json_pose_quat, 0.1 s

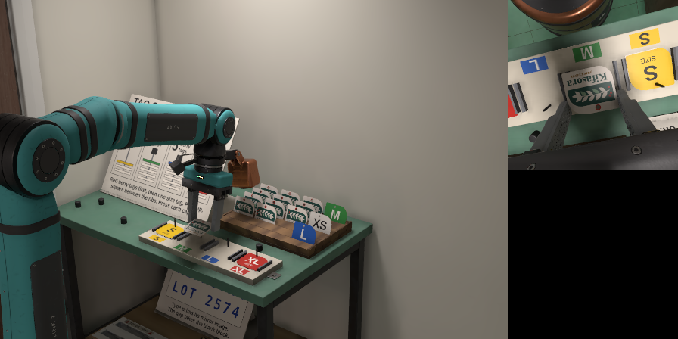R 554 175 57, -19 -4 -98, -18 98 -1, 60. Camera -355 -1072 786, 60 71 -37, 76 -65 -2
{"arm": {"position": [0.554, 0.175, 0.057], "rotation": [0.097, 0.089, -0.991, 0.012], "gripper": 0.060}}

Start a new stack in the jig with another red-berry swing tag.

{"arm": {"position": [0.548, 0.179, 0.052], "rotation": [0.101, 0.089, -0.991, 0.009], "gripper": 0.058}}
